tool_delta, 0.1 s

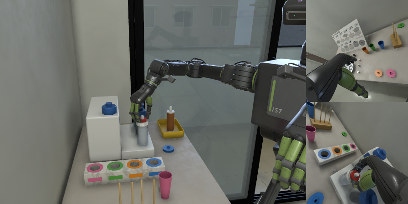R -45 387 952, 1 100 1, -79 1 -61, 29, tips 15 23 125, 24 67 126, 7 68 126, -10 42 56, -22 42 51. L 279 277 415, 0 100 0, 79 0 61, 96, tips 15 12 123, 21 -106 124, 4 -106 125, -13 -107 122, -28 -104 102. Base. Camera 553, 0 32 95, 100 0 0

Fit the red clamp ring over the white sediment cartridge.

R500501493500500499507t500496500i500505500m500505500r500500500l501500500 L500500500500500500500 B500500500
